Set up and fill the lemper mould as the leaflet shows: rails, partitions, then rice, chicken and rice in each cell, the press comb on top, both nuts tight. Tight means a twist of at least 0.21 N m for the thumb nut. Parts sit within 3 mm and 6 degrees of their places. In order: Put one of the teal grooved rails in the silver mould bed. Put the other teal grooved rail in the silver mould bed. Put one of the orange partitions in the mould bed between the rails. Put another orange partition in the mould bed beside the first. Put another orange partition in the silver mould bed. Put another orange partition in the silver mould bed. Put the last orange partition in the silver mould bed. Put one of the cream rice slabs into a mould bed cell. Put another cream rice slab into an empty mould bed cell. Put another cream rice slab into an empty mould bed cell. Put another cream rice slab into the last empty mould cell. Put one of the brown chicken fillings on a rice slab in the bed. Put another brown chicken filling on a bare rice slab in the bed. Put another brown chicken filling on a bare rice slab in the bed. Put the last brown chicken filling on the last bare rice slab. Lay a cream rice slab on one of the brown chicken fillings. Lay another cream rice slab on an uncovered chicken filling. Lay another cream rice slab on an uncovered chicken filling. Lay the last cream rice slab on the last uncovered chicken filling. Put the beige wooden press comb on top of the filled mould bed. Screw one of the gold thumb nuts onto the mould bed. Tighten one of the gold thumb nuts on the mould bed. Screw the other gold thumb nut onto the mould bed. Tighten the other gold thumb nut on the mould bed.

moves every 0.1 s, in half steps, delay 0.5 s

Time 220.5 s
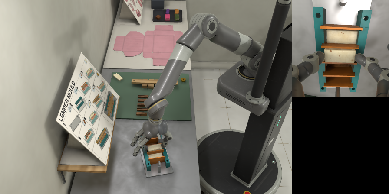C543 R504802484498600499402497481061t500456676i530599674m500540678r470600674e558678547

Rt500499500m500501500
Rt500498500m500502500
Rt500496500m500503500
Rt500495500m500504500
Rt500495500i500512493m500507500r500512493
Ri500518489r500516490
Ri500519487r500516490
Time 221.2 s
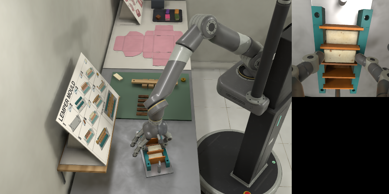C543 R503802484497600499402497481064t500455676i530599674m500542678r470600674e558678547

Ri500514490r500513490
Ri500509493r500510492
R500498500
R500494500i500503498
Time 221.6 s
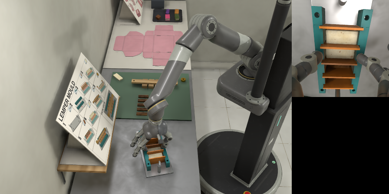C543 R503802484497600499402497481073t500450676i530605671m500547678r470605671e558678547

R500488500r500502498
R502484501
R501482504
R497482512
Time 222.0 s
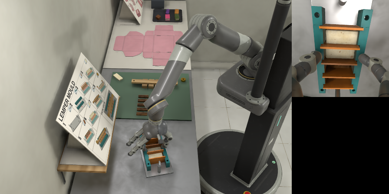C543 R503802484497600499402497481076t500449676i530623658m500549678r470623659e558678547

R488488534
R478494560500504500500
R468496589500510500500
R463496606501514498500e495490559
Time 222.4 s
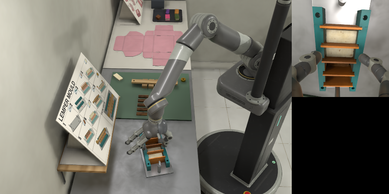C543 R503799484497600499402497481076t500449676i530625657m500549678r470624657e559677548

R458498615501520498500e497492562
R457498619500524500500e498492558
R457498617500524500500
R457498617500526500500
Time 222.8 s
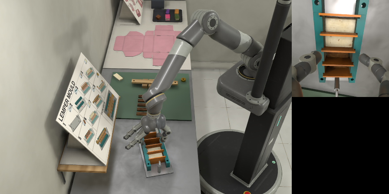C543 R500797494497600499402497483076t500449676i530625657m500549678r470624657e559674555

R457500619500530500500
R457500617502530501500
R459500617502530501500
R457498617500532500500
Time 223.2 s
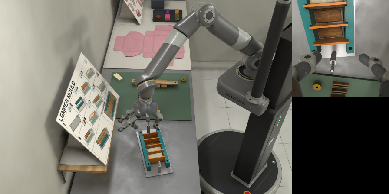C543 R491797519497600500400497498076t500449676i530625657m500549678r470624657e559672568

R457500619500532500500
R457500619500532500500
R457500617502532501500
R457500619502532501500
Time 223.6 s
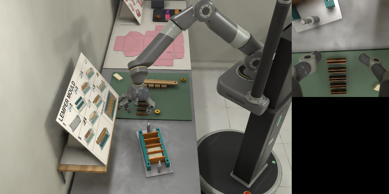C543 R480797548497600501403497523076t500449676i530625657m500549678r470624657e558673578

R457502617500530500500
R457504617500528500500e483542545
R457504619501526502500e483546545
R457504619501524502500
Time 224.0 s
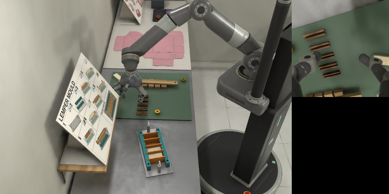C543 R472797571498600501410498544076t500449676i530625657m500549678r470625657e556677587

R457506617500522500500
R459508613500520500500
R464510600501516502500
R471510579501510502500
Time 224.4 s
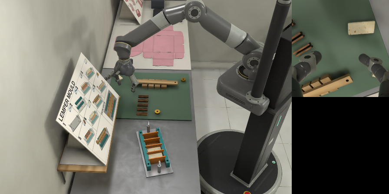C543 R463797597499600501422498563076t500449676i530625657m500549678r470625657e552686596

R480510555
R485510537502502501500
R492506519
hold
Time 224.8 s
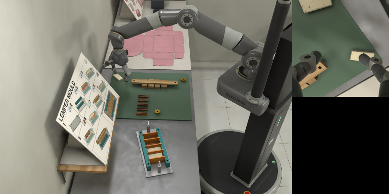C543 R454799622499600501434498575076t500449676i530625657m500549678r470625657e547702604

R500498500
hold
hold
hold
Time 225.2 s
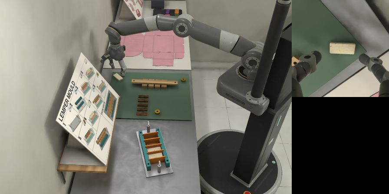C543 R450801634499600502437498577077t500449676i530625657m500549678r470625657e544713606

R500516500
R500532500
R500540500
R500538500
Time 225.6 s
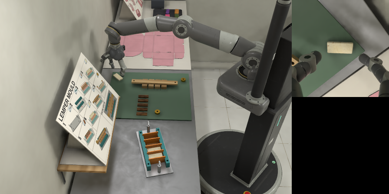C543 R450801634499600502437497577077t500449676i530625657m500549678r470625657e544712606

R500530500
R500520500
R500510500
hold
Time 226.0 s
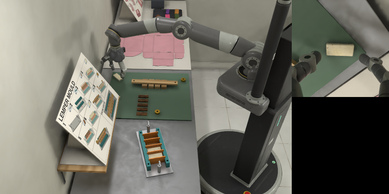C543 R450808634499600502437498577077t500449676i530625657m500549678r470625657e543715606

hold
hold
Rt500505500m500492500
Rm500490500
